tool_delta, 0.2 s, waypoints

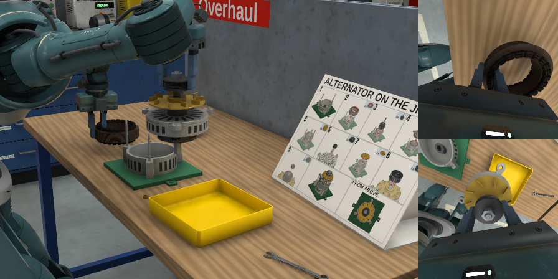R -66 250 1160, -1 100 0, 92 0 -38, 57. L -324 491 1551, -3 100 -1, 89 3 45, 20. Base. Camera 547, 0 31 95, 100 -1 0

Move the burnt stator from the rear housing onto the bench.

R499499490500500500491 L503496520497500500480 B500500500
